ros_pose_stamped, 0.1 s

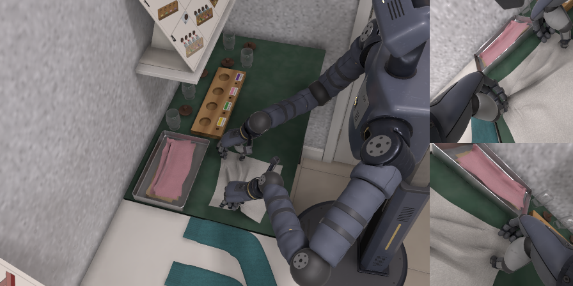R 500 -23 17, -7 0 -100, 99 -9 -7, 46, tips 15 16 124, 21 76 125, 4 78 125, -13 78 122, -28 80 109. L 451 180 49, 4 0 -100, -98 21 -4, 0, tips 17 -41 122, 21 -57 123, 4 -47 126, -12 -47 121, -27 -89 109. Base. Camera 320 950 1372, 15 -60 -79, -98 -18 -5
right_pose: {position: {x: 0.4995, y: -0.0226, z: 0.0165}, orientation: {x: -0.738, y: -0.674, z: 0.023, w: 0.024}}
right_gripper: {position: 0.0461}
right_thumb: {thumb_x: 0.0151, thumb_y: 0.0159, thumb_z: 0.1243}
right_index: {index_x: 0.0206, index_y: 0.0762, index_z: 0.1252}
right_middle: {middle_x: 0.0041, middle_y: 0.0779, middle_z: 0.1249}
right_ring: {ring_x: -0.0125, ring_y: 0.0777, ring_z: 0.1218}
right_little: {little_x: -0.0277, little_y: 0.0799, little_z: 0.1092}
left_pose: {position: {x: 0.4513, y: 0.1796, z: 0.0490}, orientation: {x: -0.628, y: 0.778, z: -0.012, w: 0.013}}
left_gripper: {position: 0.0000}
left_thumb: {thumb_x: 0.0171, thumb_y: -0.0406, thumb_z: 0.1219}
left_index: {index_x: 0.0209, index_y: -0.0572, index_z: 0.1233}
left_middle: {middle_x: 0.0038, middle_y: -0.0475, middle_z: 0.1260}
left_ring: {ring_x: -0.0121, ring_y: -0.0474, ring_z: 0.1213}
left_little: {little_x: -0.0275, little_y: -0.0888, little_z: 0.1093}
base: {forward: 0.0000, left: 0.0000, turn_left: 0.000}

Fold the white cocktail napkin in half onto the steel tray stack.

right_pose: {position: {x: 0.5042, y: -0.0231, z: 0.0127}, orientation: {x: -0.739, y: -0.673, z: 0.026, w: 0.026}}
right_gripper: {position: 0.0525}
right_thumb: {thumb_x: 0.0153, thumb_y: 0.0155, thumb_z: 0.1245}
right_index: {index_x: 0.0218, index_y: 0.0834, index_z: 0.1259}
right_middle: {middle_x: 0.0041, middle_y: 0.0838, middle_z: 0.1260}
right_ring: {ring_x: -0.0121, ring_y: 0.0774, ring_z: 0.1213}
right_little: {little_x: -0.0277, little_y: 0.0800, little_z: 0.1091}
left_pose: {position: {x: 0.4525, y: 0.1795, z: 0.0484}, orientation: {x: -0.628, y: 0.778, z: -0.011, w: 0.013}}
left_thumb: {thumb_x: 0.0161, thumb_y: -0.0436, thumb_z: 0.1209}
left_index: {index_x: 0.0210, index_y: -0.0572, index_z: 0.1232}
left_middle: {middle_x: 0.0040, middle_y: -0.0436, middle_z: 0.1239}
left_ring: {ring_x: -0.0122, ring_y: -0.0476, ring_z: 0.1214}
left_little: {little_x: -0.0270, little_y: -0.0896, little_z: 0.1091}
